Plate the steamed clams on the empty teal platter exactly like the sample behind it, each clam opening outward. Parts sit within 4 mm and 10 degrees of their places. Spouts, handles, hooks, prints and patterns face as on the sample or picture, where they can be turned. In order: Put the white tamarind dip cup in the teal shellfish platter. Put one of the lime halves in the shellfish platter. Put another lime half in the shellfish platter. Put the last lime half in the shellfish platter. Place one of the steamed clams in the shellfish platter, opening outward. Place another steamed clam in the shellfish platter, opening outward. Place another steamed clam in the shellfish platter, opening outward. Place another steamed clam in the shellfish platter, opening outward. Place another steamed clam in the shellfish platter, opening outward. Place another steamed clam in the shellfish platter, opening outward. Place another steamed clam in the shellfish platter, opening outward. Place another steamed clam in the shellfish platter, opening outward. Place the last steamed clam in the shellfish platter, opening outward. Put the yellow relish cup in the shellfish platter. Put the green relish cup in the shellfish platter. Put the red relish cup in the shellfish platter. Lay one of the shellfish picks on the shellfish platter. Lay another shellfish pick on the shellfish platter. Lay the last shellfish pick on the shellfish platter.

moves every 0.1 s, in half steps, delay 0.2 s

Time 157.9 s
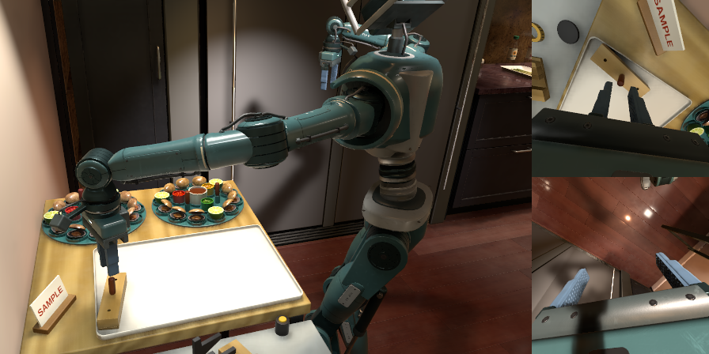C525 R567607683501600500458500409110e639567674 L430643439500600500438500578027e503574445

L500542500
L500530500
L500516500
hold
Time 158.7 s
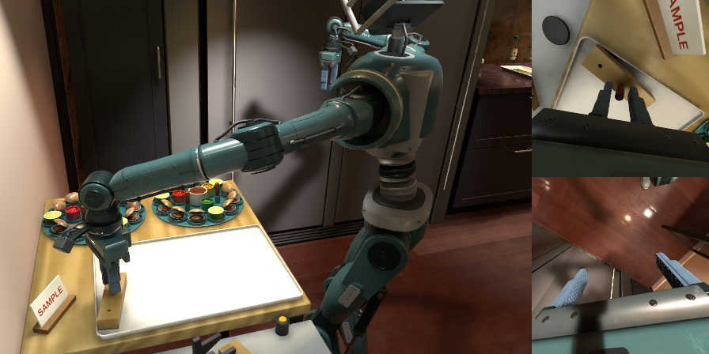C525 R567607683501600500458500409110e639567674 L430654440500600500438500578027e502578447

hold
hold
hold
L500482500500500500497
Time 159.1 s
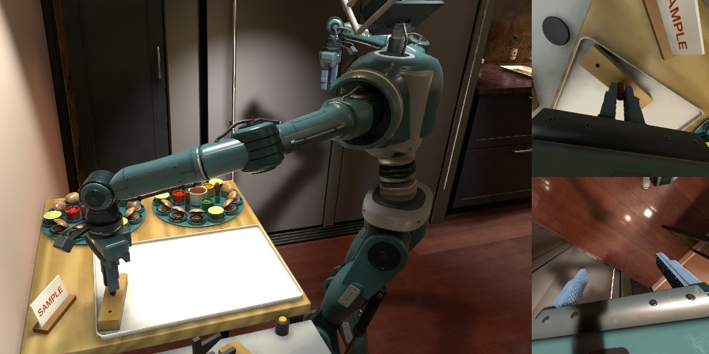C525 R567607683501600500458500409110e639567674 L430654440500600500438500578012e502578447

L500462500500500500497
Re500502500 L501438504500500500497e511474488
L503426513500500500505
L507422541
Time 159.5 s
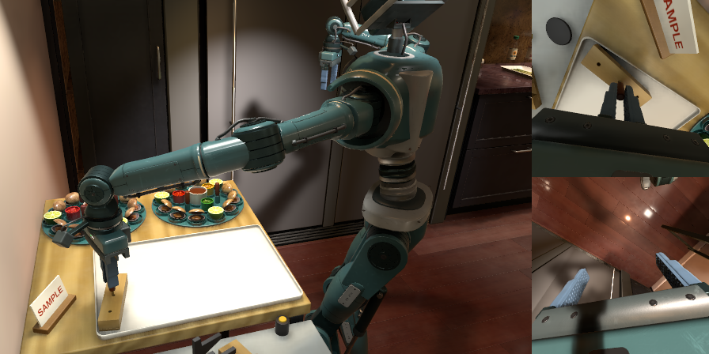C525 R567607683501600500458500409110e639567674 L430650440500600500438500578012e502577446

L511432568
L514450591500502500500
L517470604
L520486611500502498500
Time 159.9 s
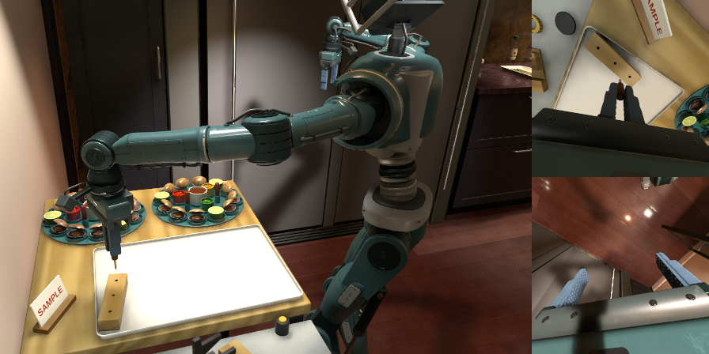C525 R567607683501600500458500409110e639567674 L431635448499600500438500578012e506572443

L519494613
L520500611e481486520
L518502611502502500500
L518502611
